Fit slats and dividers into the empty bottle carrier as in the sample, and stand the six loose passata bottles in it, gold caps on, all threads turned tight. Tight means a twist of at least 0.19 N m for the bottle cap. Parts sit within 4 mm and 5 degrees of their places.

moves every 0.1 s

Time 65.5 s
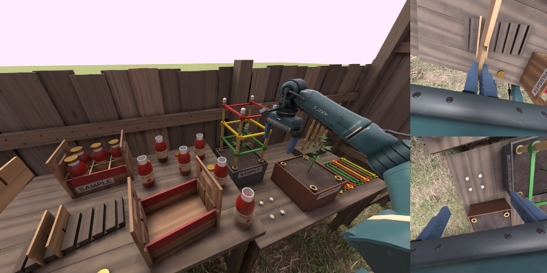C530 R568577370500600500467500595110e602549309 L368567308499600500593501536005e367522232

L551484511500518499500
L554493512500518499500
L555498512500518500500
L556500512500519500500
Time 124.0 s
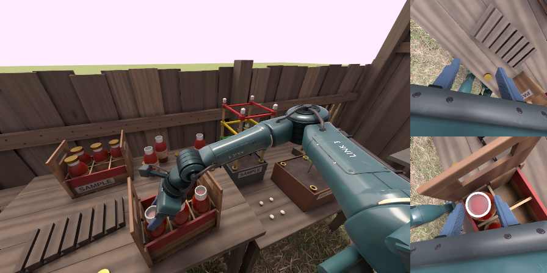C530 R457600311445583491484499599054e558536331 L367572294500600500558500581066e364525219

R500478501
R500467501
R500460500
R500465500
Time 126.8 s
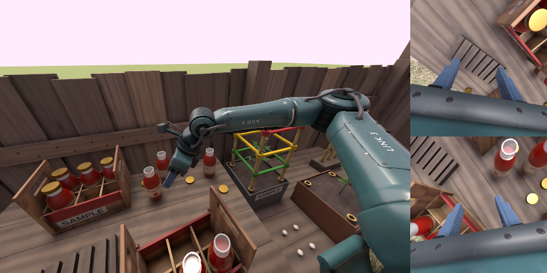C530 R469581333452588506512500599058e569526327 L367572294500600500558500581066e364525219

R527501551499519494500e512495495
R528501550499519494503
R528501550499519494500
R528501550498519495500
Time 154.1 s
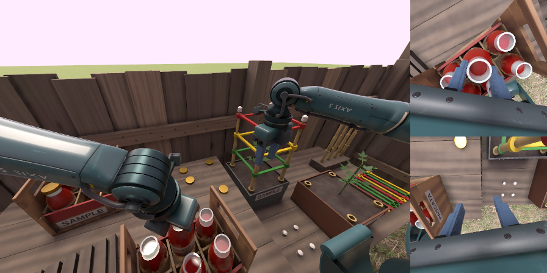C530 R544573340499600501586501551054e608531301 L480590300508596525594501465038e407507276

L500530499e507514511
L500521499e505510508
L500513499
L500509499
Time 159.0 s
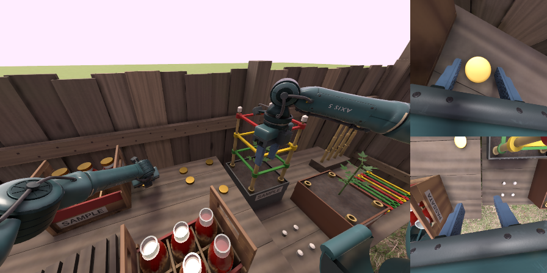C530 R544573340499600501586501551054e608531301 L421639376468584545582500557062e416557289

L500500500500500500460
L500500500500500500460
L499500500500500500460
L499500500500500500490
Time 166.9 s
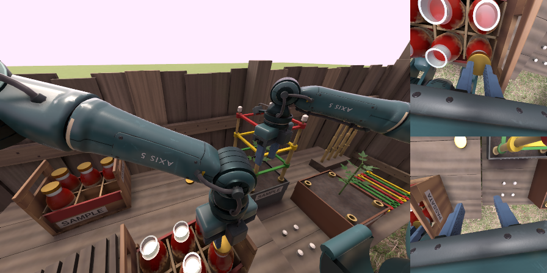C530 R544572340499600501586501551054e608531301 L506593291500600500592500540019e437509285

hold
hold
L500505501
L501510501500503500500
L501509500500515500500
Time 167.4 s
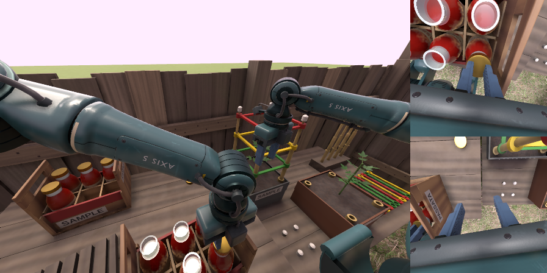C530 R544572340499600501586501551054e608531301 L506595291500600500593500536019e437510286

L500506500501529500500
L500507500500544500500
L500508500500554500500
L500508500500558500500
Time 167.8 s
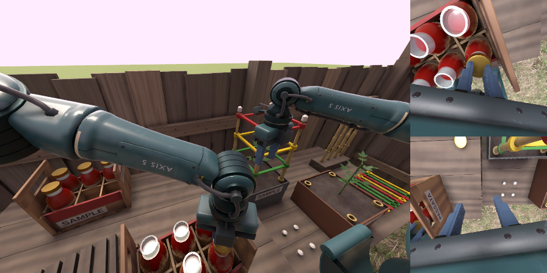C530 R544572340499600501586501551054e608531301 L506595292500600501596501471019e435514288

L500509500500559500500
L500510500500560500500
L500510500500560500500
L500511500500559500500
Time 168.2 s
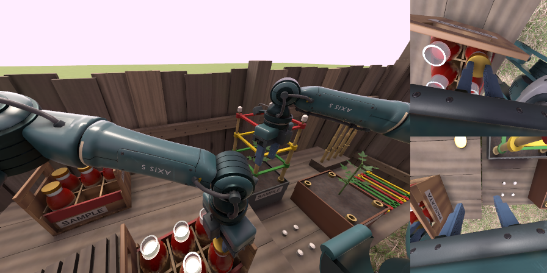C530 R544572340499600501586501551054e608531301 L506595292500600501539501408019e433520290

L501512500500560500500e499514504
L501513500500560500500
L501513500500560500500
L500514500499559501500
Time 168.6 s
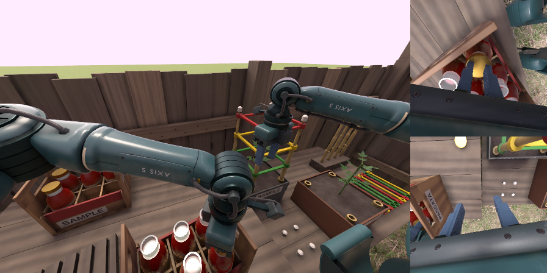C530 R544572340499600501586501551054e608531302 L506595292500600501455501411019e432524291

L500515500499560501500
L500515500500560500500
L500516499500560500500
L500517499499559500500
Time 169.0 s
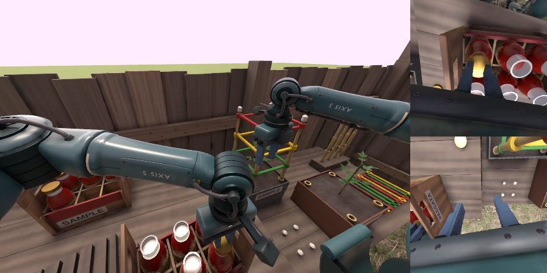C530 R544572340499600501586501551054e608531302 L506595292500600501403500477019e432528292

L500517499499560501500
L500517499500560501500
L500518499500560500500
L500518499499560500500e500512502
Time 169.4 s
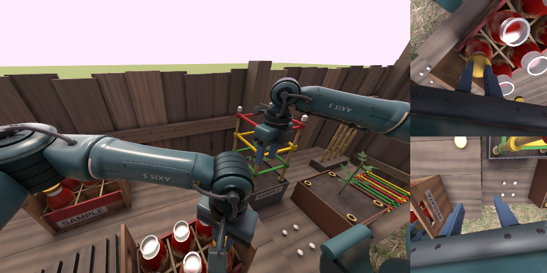C530 R544572340499600501586500551054e608531302 L506595292500600501419500559019e431532293

L499518499499558501500e501511502
L499518499499550501500e501509501
Re499499500 L499518499499539501500e501511501
L499517499500523501500
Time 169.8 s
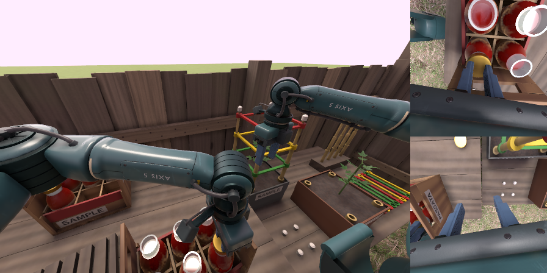C530 R544572340499600501586500551054e608531302 L506595292500600501471499596019e431532293

L499517499500510501500
hold
hold
R492507506 L499505499499501501500
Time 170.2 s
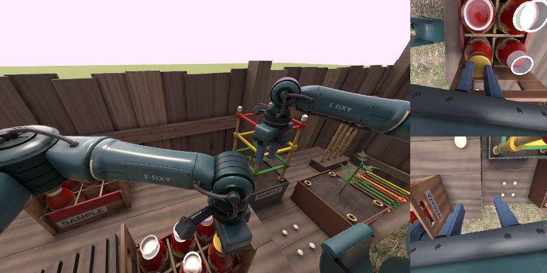C530 R544572340499600501586501551054e608530301 L506595292500600501474499597019e431533293

R482515512501499500503 L498492499499499501500
R471523517 L494475499500487500500
R464527520502499501500 L487463499500475500500
R461530522502499502500 L470471498500469500500
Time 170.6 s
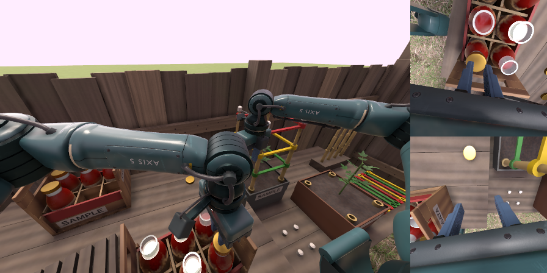C530 R531582348498600503585500552057e600529310 L502584291499600500451499587019e428527291

R460532524503499502503 L453486498500468500500
R458533524503499502500 L444494497500467500500
R458532523503499502500e462504524 L443495497500467500500e444492476
R460532523503499501500 L443495496500467500500e446492470
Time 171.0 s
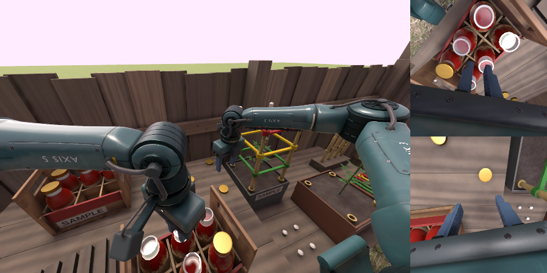C530 R513596358496600506585500553060e585531321 L479581290500600501416500554019e406524283

R460532523503499501504 L443496496499468500500
R459533524502499502500 L442496497499468501500
R459532524502498502500 L443496497499467501500
R459532524503498502500 L443495497500467500500
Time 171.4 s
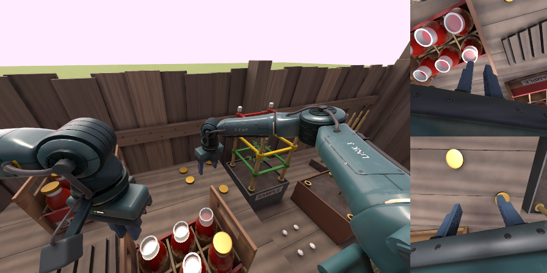C530 R496610368494599508583500555064e566536329 L454579289500600500400500507019e384523267

R459531523503499502503 L443495497500468500500e462502450
R461530523503499502500 L443495497500468501500
R463528522503499502500 L443495496500467501500
R471523517 L443496496500467501500
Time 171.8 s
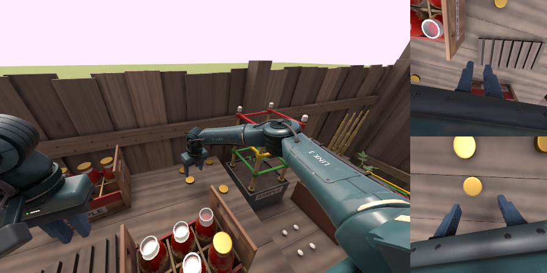C530 R480622377492599511582501557067e547546331 L429577287500600500409500460019e370526245

R480516512 L443496497500468500500
R490508507 L443495497499468500500
R496502503501499501500 L444495497499468501500e492507462
L445496497500468501500e495507466
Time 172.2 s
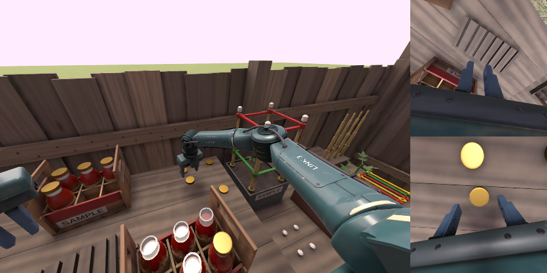C530 R476625380491599512582501557067e539550331 L405575286500600500438500422019e364531226

L448495497500470501500e496508470
L459496498500477501500
L472498499500484501500
R501500500 L486499500500492501500
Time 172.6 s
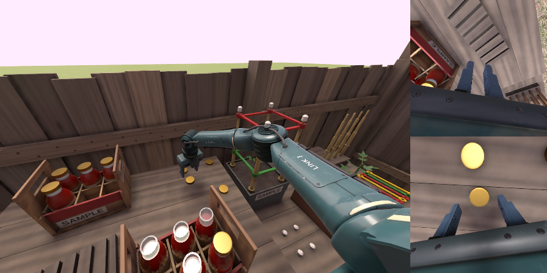C530 R476625380491599512582501557067e539550331 L389573286500600500466500406019e363533217

hold
L500500500500500500500
hold
R500502500500500500497
R500510500
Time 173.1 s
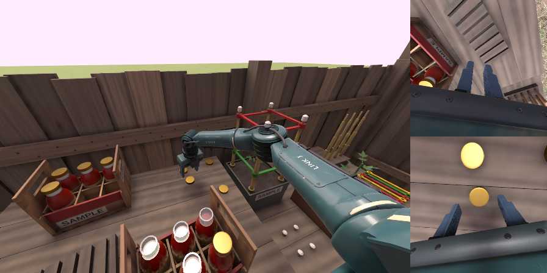C530 R476625380491599512582501557065e540550331 L388573286500600500466500406019e363534216

R500519500500501500497
R500524499
R499524499
R500522500
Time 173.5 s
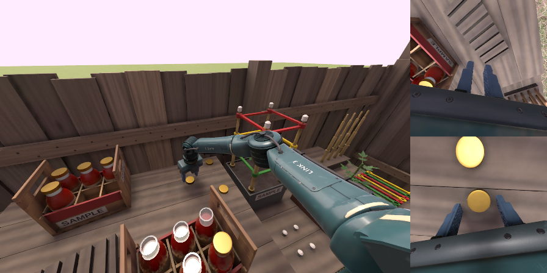C530 R476634379491599512583501556062e537555330 L388573286500600500466500406019e363534216

R500517500
R500509500
hold
hold
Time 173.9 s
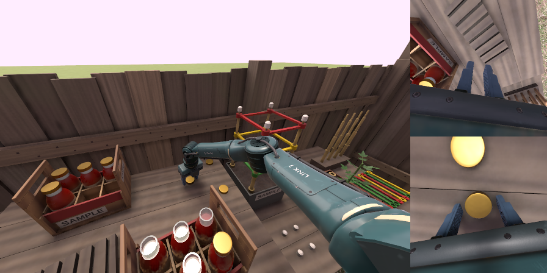C530 R476639379491599512583501556062e536558329 L389573286500600500466500406019e363534216

R500500500500500500460
R500500500500500500460
R500500500500500500460
R500500500500500500460
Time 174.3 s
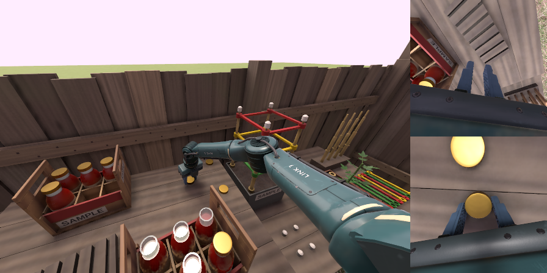C530 R476639379491599512583501556045e536558329 L389573286500600500466500406019e363534216

R500500500500500500490
R500500500500500500490
R500500500500500500490
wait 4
R500489500
R500475500
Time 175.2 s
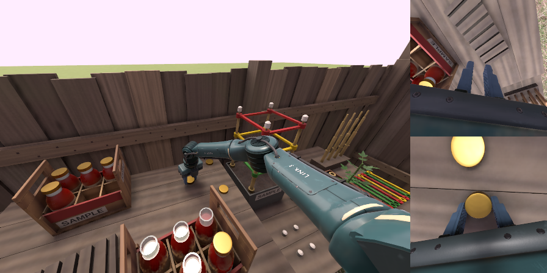C530 R476638379491599512583501556045e537557330 L389573286500600500466500406019e363534216

R500461501
R500452500
R500446500
R499444500500498499500e505468501
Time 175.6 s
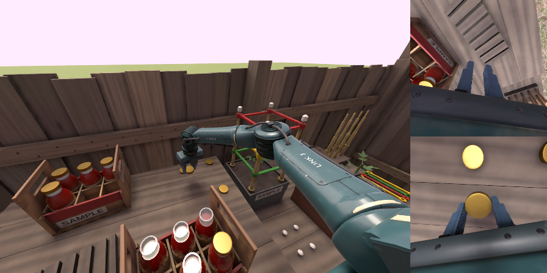C530 R476618379491599512582501557045e541546331 L389573286500600500466500406019e363534216

R499445500500491499500e503469500
R499445499500483500500
R501446498500478500500 L500500500
R502447494500474500500
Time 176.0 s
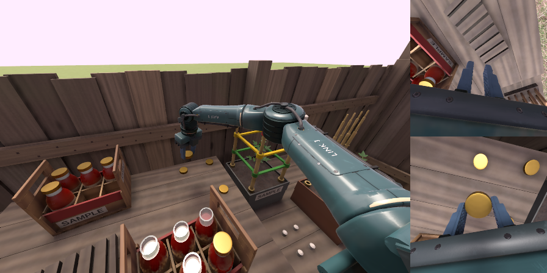C530 R476594379489599511568500573045e544534331 L389573286500600500466500406019e363534216

R506455482499471500500
R512466469499470500500
R518481458500471500500
R520492451500472500500
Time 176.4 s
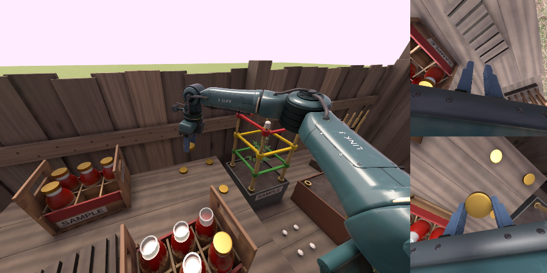C530 R481579367485599506531499595045e555527329 L388573286500600500466500406019e363534216

R521499448499474499500
R521501447499475499500
R522501448499475500500e533499491
R522501448499475500500e531498490
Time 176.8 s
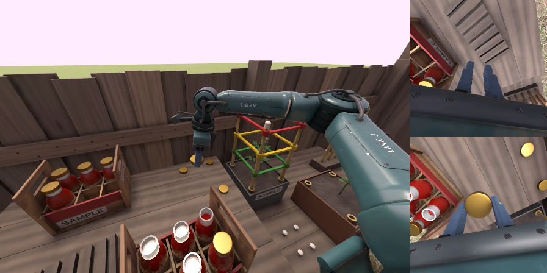C530 R490578344485599501493498600045e571527326 L388573286500600500466500406019e363534216

R522501447499475500500
R521501447499475499500
R521500449499475499500
R520501453499478500500
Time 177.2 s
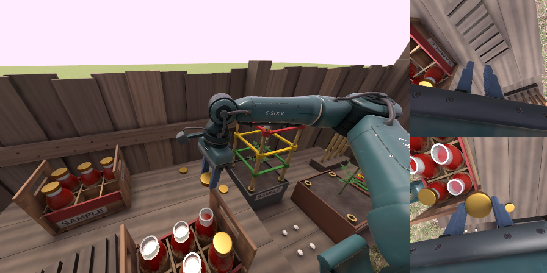C530 R499579322487599495457499590045e581528322 L388573286500600500466500406019e363534216

R514508467499485500500
R507514482499492500500
R502511494499497500500
hold
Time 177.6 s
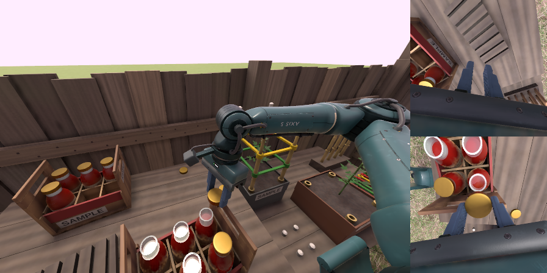C530 R503582313487599493443499582045e585530321 L388573285500600500466500406019e363534216

hold
hold
R491502495
R484505491e482496508
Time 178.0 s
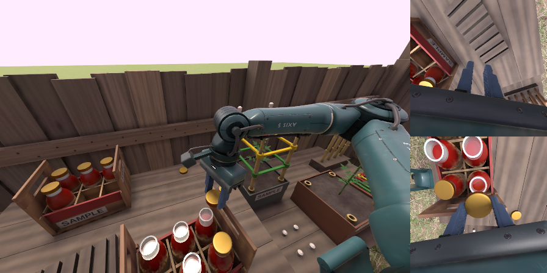C530 R500583312487599493443499582045e583530322 L388573286500600500466500406019e362534216

R484512491e482498508
R488520493501500500500
R494525496
R498524499
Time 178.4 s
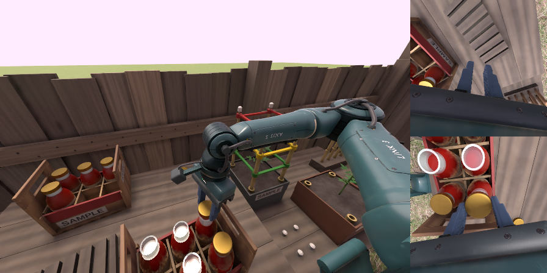C530 R496592309488599493443499582045e577531325 L388573285500600500466500406019e363534216

R500519500
R500513500
R500509500
R500508500
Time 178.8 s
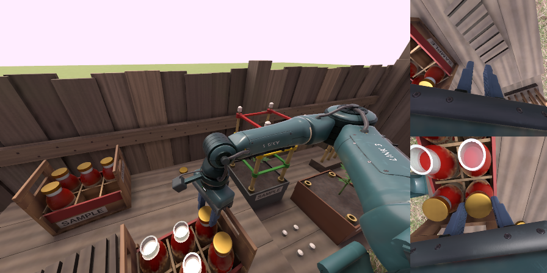C530 R496597309488599493443499582045e576535325 L388573286500600500466500406019e363534216

hold
R500505500
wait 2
R500503500
R500501499500500500510
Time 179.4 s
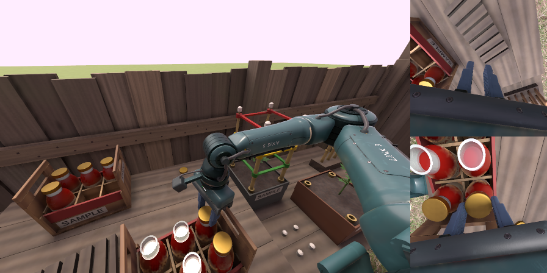C530 R496597309488599493443499582045e577535325 L388573286500600500466500406019e363534216

R500500499500500500506
hold
hold
hold
hold
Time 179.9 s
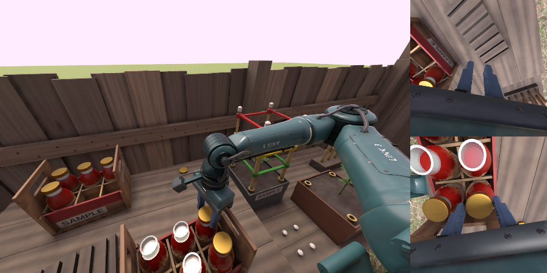C530 R496597309488599493443499582051e577535325 L388573286500600500466500406019e363534216

R500491500
R500484500500498500500
R500488500501488499500
R500496500501476498469e492494502
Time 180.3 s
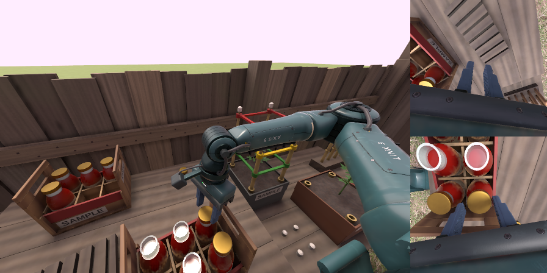C530 R496592309489599493434498575051e576533325 L388573286500600500466500406019e362534216

R500500500502465498500
R501500500503460498500
R501500500503458499500
R501501500503457499500
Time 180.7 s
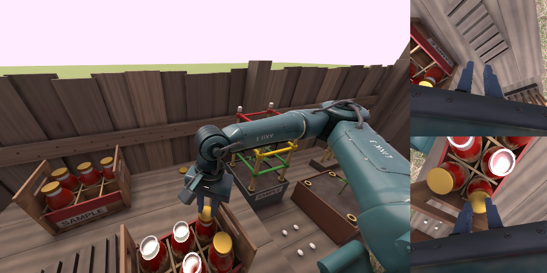C530 R497592309496600493403498525020e572533327 L388573286500600500466500406019e363534216

R500501500504457499500
R499500501504457500500e493498502
R500500501504457501500
R500500501503459501500
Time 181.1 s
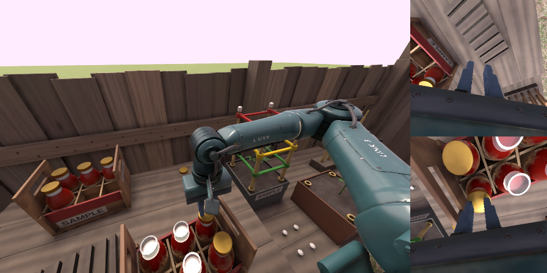C530 R497592309500600498407499462020e570533328 L389573286500600500466500406019e363534216

R499500500502464501500
R499501500502471501500
R500500500502484501500
R500500500501495500500
